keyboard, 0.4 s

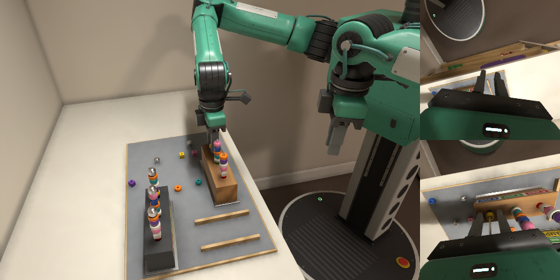R -6 489 679, 0 100 -1, 24 -1 -97, 32. L 238 346 469, -1 100 0, -22 0 -98, 20. Camera 587, -2 57 82, 100 3 0

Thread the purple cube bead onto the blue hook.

R> a34 r27 s10 e6 x3
